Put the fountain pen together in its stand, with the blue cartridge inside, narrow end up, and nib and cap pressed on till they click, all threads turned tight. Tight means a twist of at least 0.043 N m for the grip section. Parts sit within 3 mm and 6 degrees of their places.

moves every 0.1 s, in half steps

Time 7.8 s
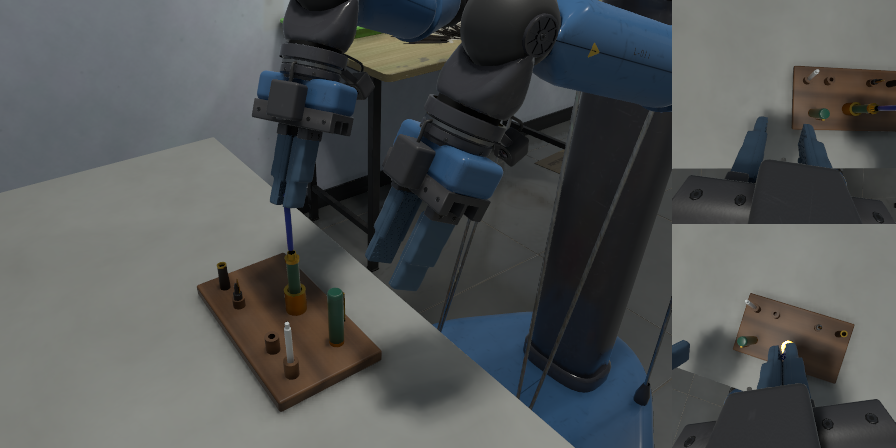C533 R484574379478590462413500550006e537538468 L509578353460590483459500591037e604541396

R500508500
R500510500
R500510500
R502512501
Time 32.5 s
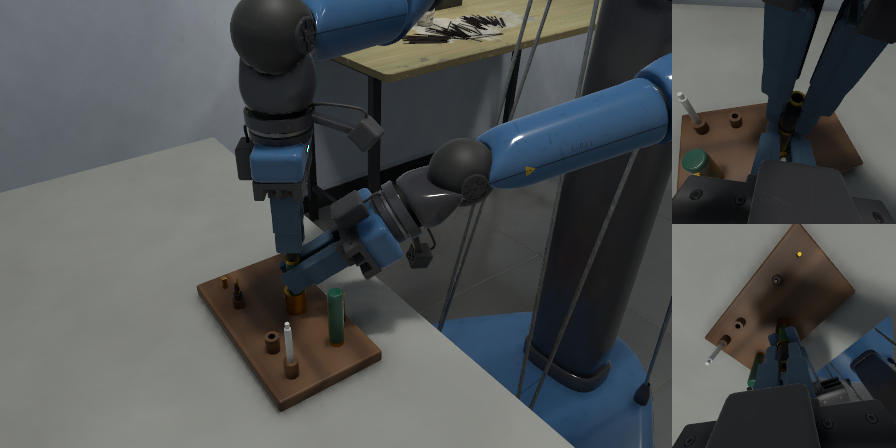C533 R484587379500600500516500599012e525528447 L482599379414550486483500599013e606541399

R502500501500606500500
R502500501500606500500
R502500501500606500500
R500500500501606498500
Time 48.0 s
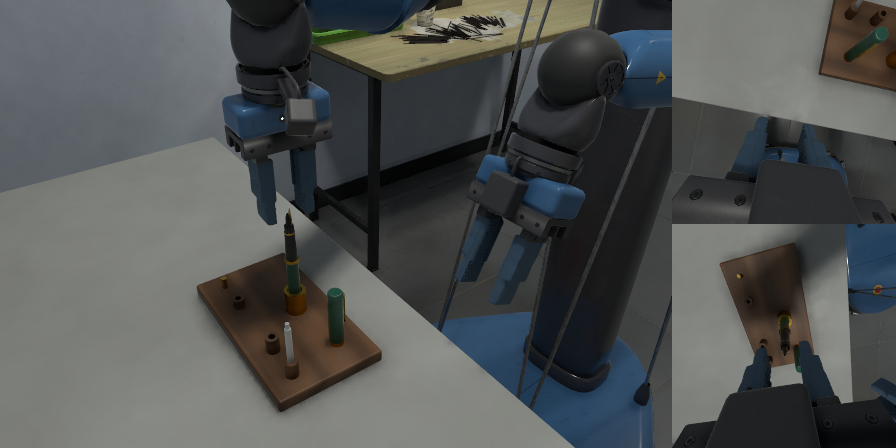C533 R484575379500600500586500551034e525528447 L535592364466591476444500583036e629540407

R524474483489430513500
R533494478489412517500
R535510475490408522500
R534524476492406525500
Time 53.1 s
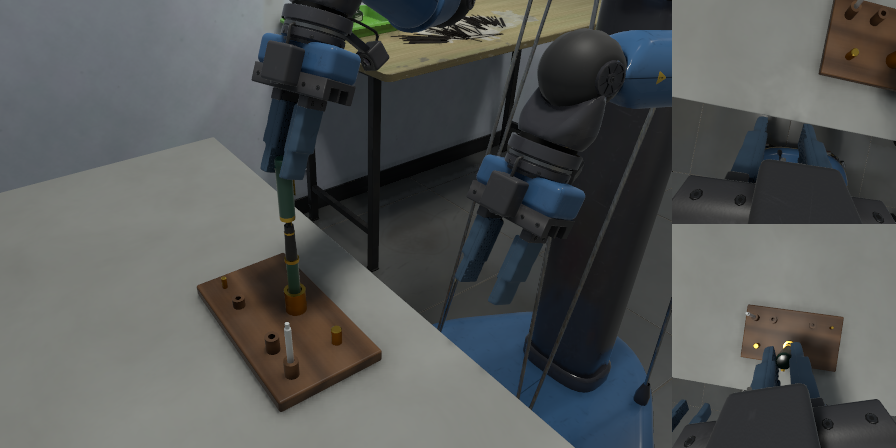C533 R483566378473590467423500563016e536537464 L535592364466591476444500583036e629540407

R500540500
R500540500
R502538501
R502530501
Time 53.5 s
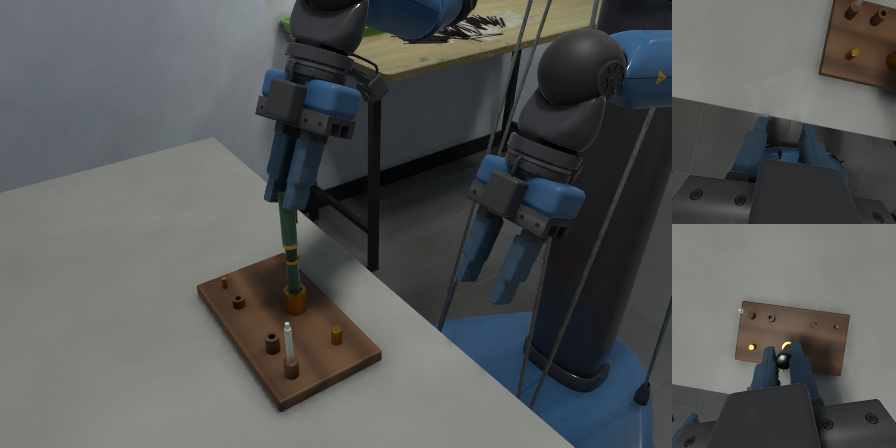C533 R483574378473590467423500563016e537538466 L535592364466591476444500583036e629540407

R500520500
R500514500
R500510500
R500508500
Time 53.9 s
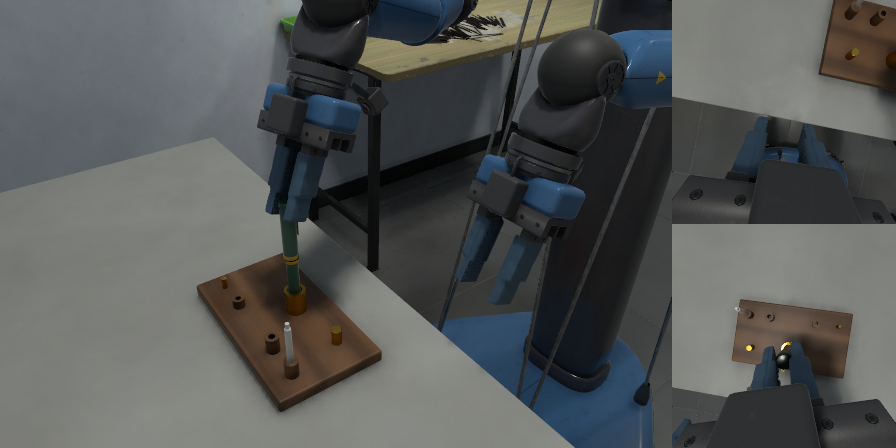C533 R483577378473590467423500563016e538538466 L535592364466591476444500583036e629540407

R500508500
R502510501
R501510503
hold
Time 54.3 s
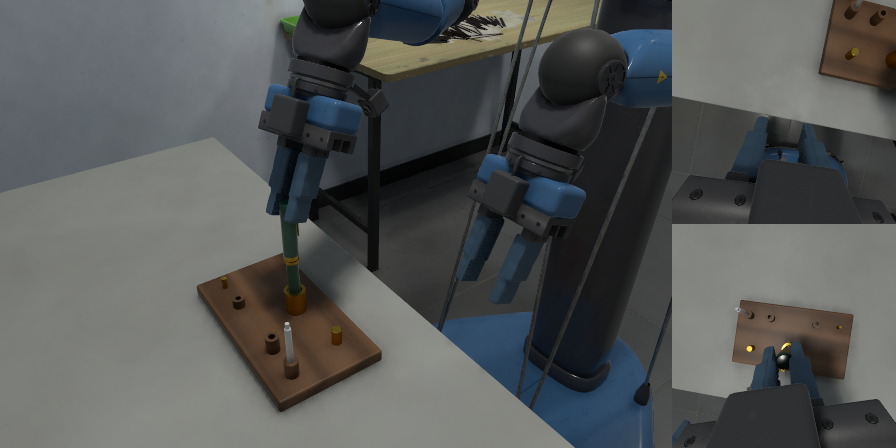C533 R483577378472590466423500563016e538538467 L535592364466591476444500583036e629540407

R499506502501500498500
R499502502501500498534
R500500500
hold
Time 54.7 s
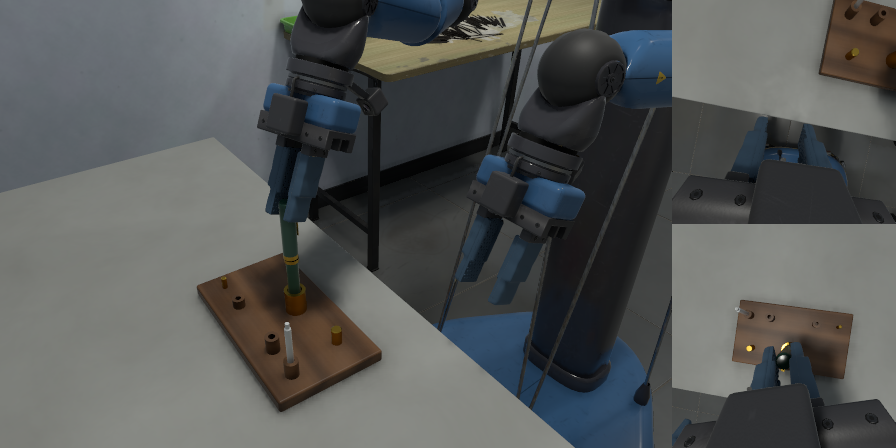C533 R483577378473590466423500563018e538538467 L535592364466591476444500583036e629540407

hold
hold
hold
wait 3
R499498502500500500460
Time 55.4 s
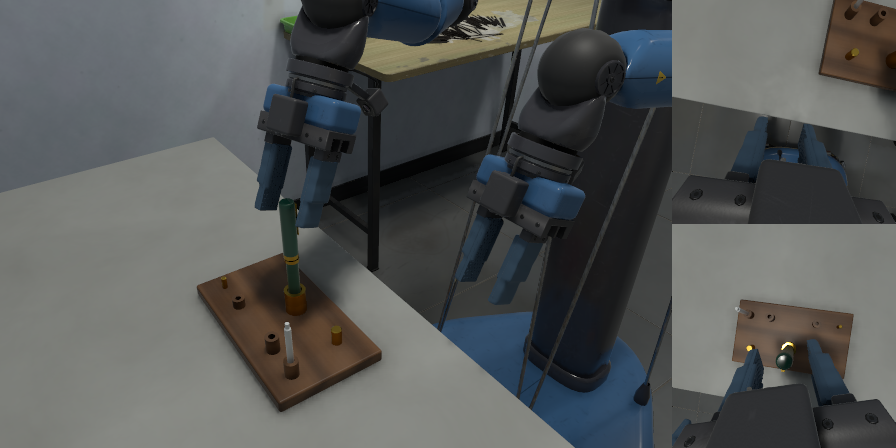C533 R483577378473590466423500563050e538538467 L535592364466591476444500583036e629540407

R501498503500500500460
R502498501500500500460
R500500500500500500460
hold
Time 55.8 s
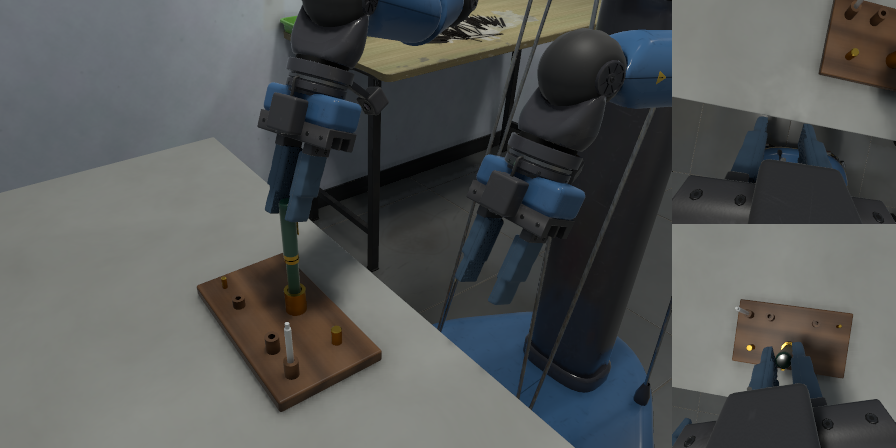C533 R483577378473590466423500563017e538538467 L535592364466591476444500583036e629540407

R500500500
hold
R500504500
R500510500
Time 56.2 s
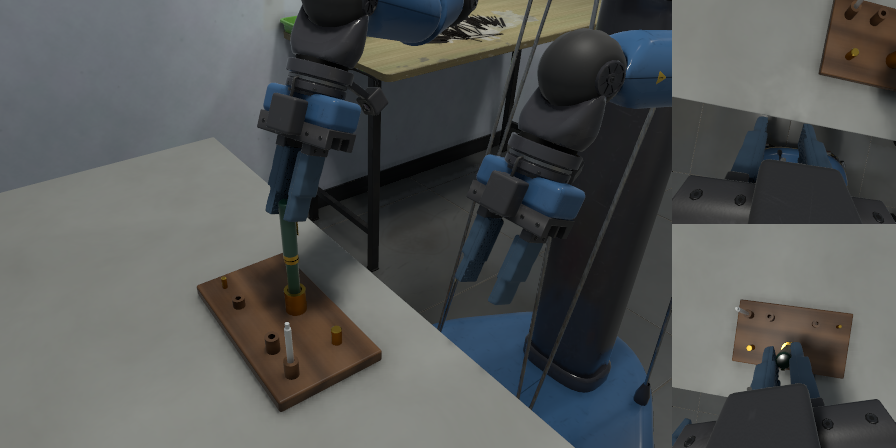C533 R483577378473590466423500563016e538538467 L535592364466591476444500583036e629540407

R502514501
R501518503
hold
hold
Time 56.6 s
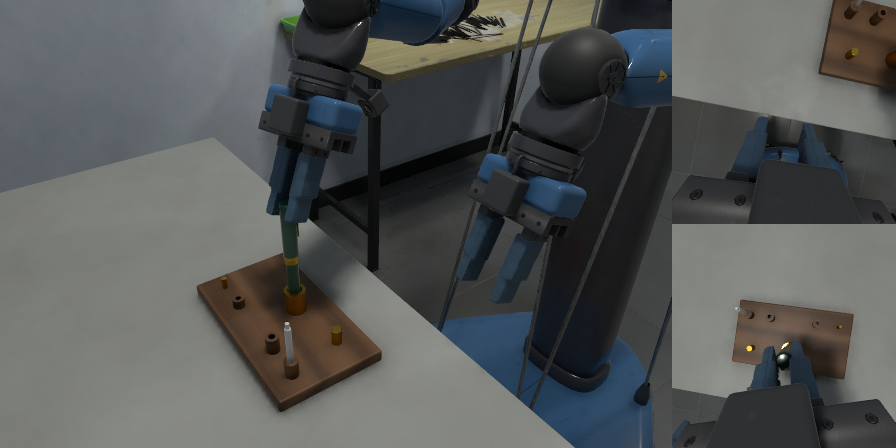C533 R483577378472590466423500563016e538538467 L535592364466591476444500583036e629540407

R500508500
R500502500503500499534
R498500499
hold
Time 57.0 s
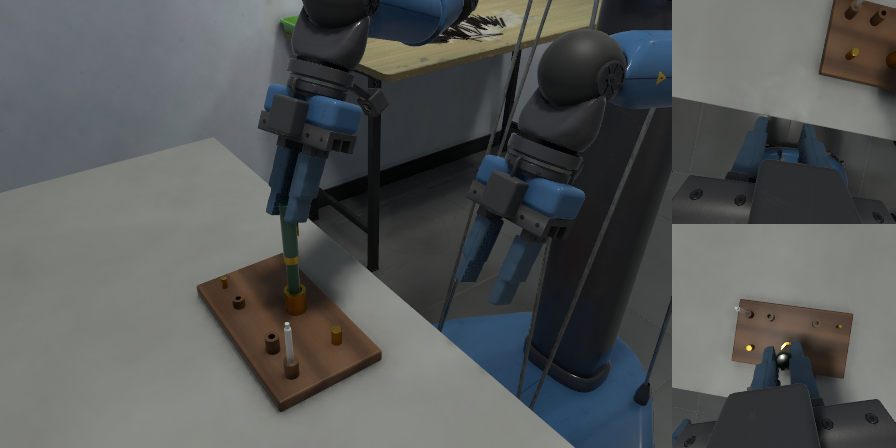C533 R483577378473590467423500563016e538538467 L535592364466591476444500583036e629540407

hold
hold
hold
hold
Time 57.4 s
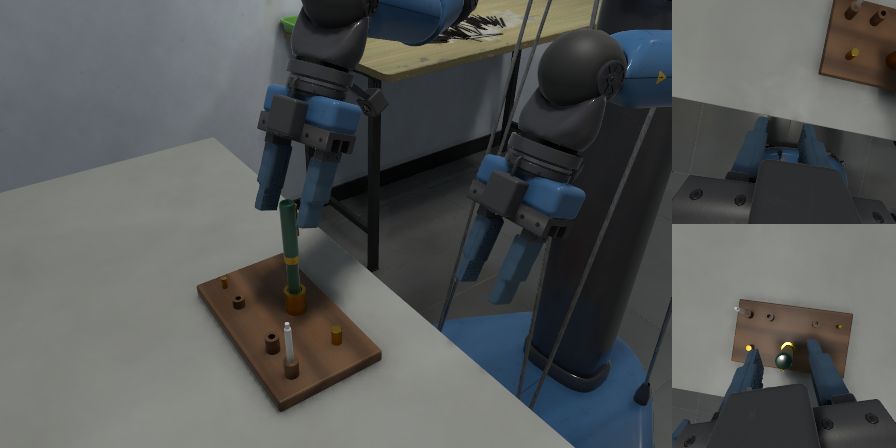C533 R483577378473590467423500563050e538538467 L535592364466591476444500583036e629540407

hold
R504486506
R510470512
R517448519
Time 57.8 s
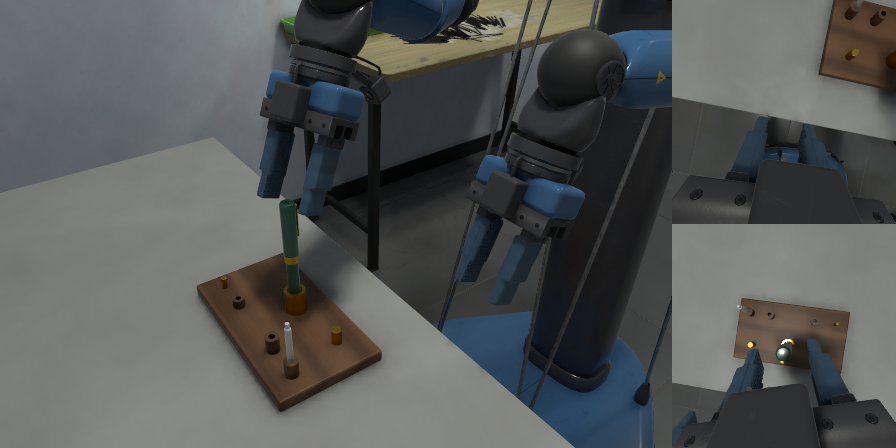C533 R485573380473590467423500563050e538538467 L535592364466591476444500583036e629540407

R523430527500500500540
R523432527500500500540
R518442522500500500540
R511460514501500498540
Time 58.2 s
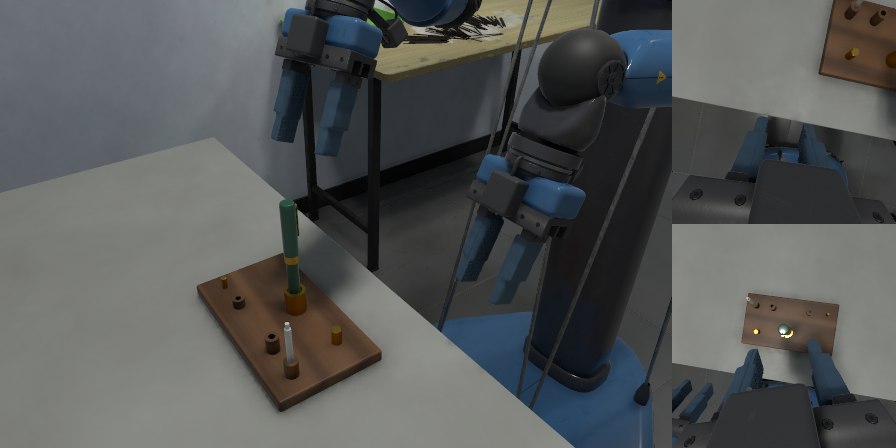C533 R489559385472590466423500563058e540539469 L535592364466591476444500583036e629540407

R505476509501500498540
R502488505500500500528
hold
hold
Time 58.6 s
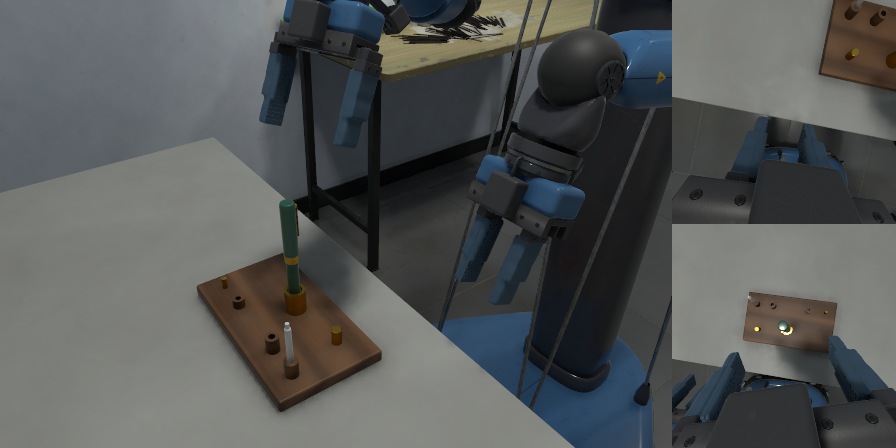C533 R490557386473590466423500563094e540539469 L535592364466591476444500583036e629540407

hold
hold
hold
hold
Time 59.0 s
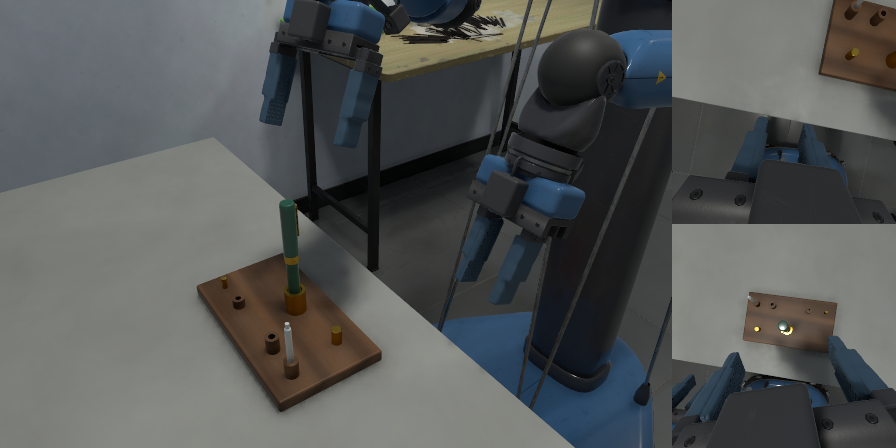C533 R490557386473590466423500563094e540539469 L535592364466591476444500583036e629540407

hold
R500500500
hold
hold
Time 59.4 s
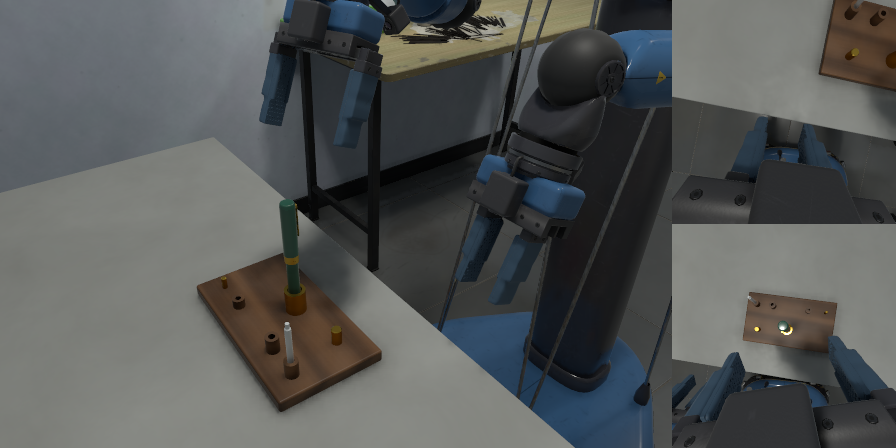C533 R490557386473590466423500563094e540539469 L535592364466591476444500583036e629540407

done
